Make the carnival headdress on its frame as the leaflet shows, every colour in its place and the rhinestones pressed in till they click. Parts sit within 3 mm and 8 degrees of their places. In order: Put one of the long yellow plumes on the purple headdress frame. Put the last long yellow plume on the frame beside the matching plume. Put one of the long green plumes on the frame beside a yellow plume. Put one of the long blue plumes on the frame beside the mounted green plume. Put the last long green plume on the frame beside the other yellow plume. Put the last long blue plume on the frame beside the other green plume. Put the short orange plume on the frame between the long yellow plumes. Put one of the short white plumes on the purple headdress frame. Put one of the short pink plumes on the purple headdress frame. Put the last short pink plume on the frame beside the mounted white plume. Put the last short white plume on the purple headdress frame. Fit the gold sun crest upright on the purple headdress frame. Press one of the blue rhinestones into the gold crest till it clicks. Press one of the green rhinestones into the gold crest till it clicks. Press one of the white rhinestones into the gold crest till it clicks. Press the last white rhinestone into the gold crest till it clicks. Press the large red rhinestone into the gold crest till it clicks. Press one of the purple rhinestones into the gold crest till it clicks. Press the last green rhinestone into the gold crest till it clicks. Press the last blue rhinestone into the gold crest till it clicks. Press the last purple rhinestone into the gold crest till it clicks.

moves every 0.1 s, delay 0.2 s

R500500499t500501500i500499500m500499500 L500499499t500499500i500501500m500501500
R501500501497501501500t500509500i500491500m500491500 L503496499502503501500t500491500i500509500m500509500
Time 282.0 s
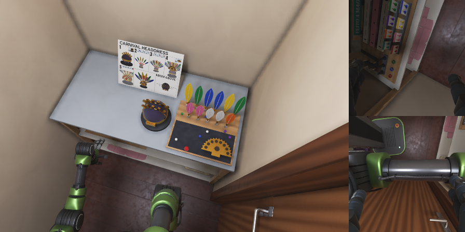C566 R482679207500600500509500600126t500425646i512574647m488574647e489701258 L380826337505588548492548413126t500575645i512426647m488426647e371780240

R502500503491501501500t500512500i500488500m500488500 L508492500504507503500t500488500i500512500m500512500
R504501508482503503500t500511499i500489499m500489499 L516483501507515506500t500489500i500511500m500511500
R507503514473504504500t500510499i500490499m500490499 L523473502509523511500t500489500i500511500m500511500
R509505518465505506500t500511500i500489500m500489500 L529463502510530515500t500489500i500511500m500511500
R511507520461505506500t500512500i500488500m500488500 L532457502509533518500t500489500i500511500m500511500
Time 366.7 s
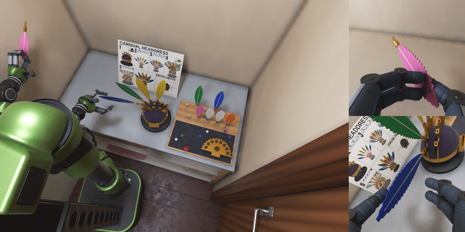C566 R407746385558563551534538414057t500463645i512537647m488536647e436722275 L318688422506462592503592538000t500522646i512513623m488514621e314722283

Rt500510500i500492500m500492500
Rt500509501i500496502m500496502
Rt500509500i500489498m500489498
Rt500509500i500489498m500489498
Rt500510500i500489498m500489498
Ri500489497m500489497
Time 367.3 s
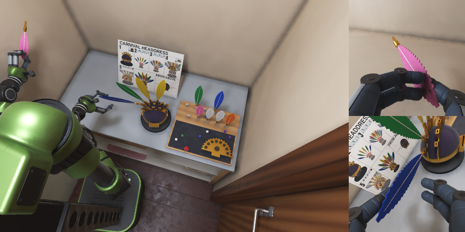C566 R407746385558563551534538414035t500474646i512526646m488526646e436722275 L318688422506462592503592538000t500522646i512513623m488514621e314722283

Ri500490497m500490497
Ri500490496m500490496
Ri500490496m500490496
Ri500490496m500490496
Rt500501499i500490495m500490495
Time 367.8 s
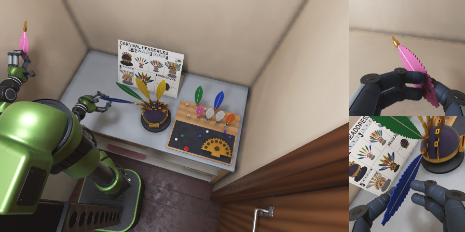C566 R407746385558563551534538414014t500481646i512512642m488512642e436722276 L318688422506462592503593538000t500522646i512513623m488514621e314722283

Rt500501498i500491495m500491495
Ri500491495m500491495
Ri500491494m500491494
R500499499i500492494m500492494
R501498500499500501500t500500502i500492494m500492494
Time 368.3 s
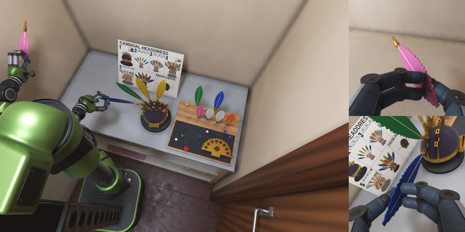C566 R407746385558563551534538414000t500481644i512497634m488497634e436722276 L318688422506462592503593538000t500522646i512513623m488514621e314722283

R502495503498502503500i500492493m500492493
R504491507497503505500t500503502i500492493m500492493
R507489511497505507500t500506500i500493493m500493493
R508488513496505508500t500509498i500493493m500493493
R508489512496505507500t500511496i500493493m500493493
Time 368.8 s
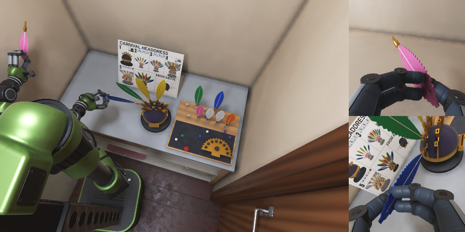C566 R408744388557568547530537412000t500478648i512488626m488488627e433722277 L318688422506462592503592538000t500522646i512513623m488514621e314722283

R507491509497504506500i500493493m500493493
R505494505499503504500
hold
hold
R500499499500500500500
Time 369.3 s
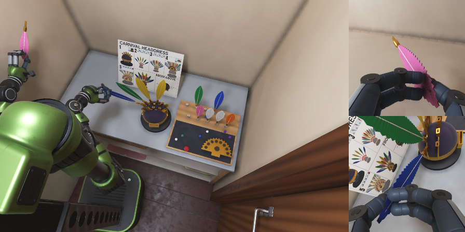C566 R411741392553574541521535409000t500477647i512485621m488485622e430723280 L318688422506462592503593538000t500522646i512513623m488514621e314722283

hold
Rt500505498i500500503
R501500499t500508497
R506504498t500510496
R510508498501500501500t500513495i500499502
R510507498t500515495
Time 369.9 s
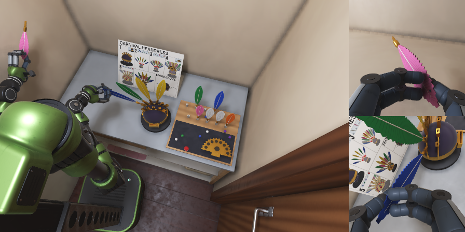C566 R411741392553574541521535409000t500476647i512486624m488484621e430723280 L318688422506462592503593538000t500522646i512513623m488514621e314722283

Ri500497499
hold
hold
hold
Rt500511497i500499498m500497499
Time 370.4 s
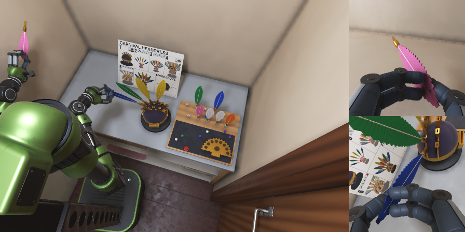C566 R413743391553574542521536409000t500477646i512486625m488484620e430723278 L317688422506462592504592538000t500522646i512513623m488514621e314722283

R501500500t500504499i500499499m500499499
R500500501t500499500i500501500m500501500
R498498501t500498500i500502501m500502501
R489490502t500497500i500503502m500503502
R480482502t500496500i500504502m500504502
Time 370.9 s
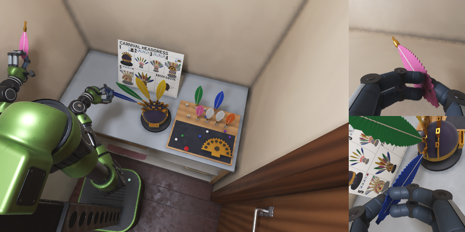C566 R413743392553574542521536409000t500475646i512487625m488485620e430723279 L318688422506462592503592538000t500522646i512513623m488514621e314722283

R473476503t500489499i500525514m500524517
R472474503501502501500t500487499i500532517m500535521
R480476501504508505500t500492499i500533513m500535518
R490479499508515510500i500526508m500528510
R500482496512522516500i500518505m500518505
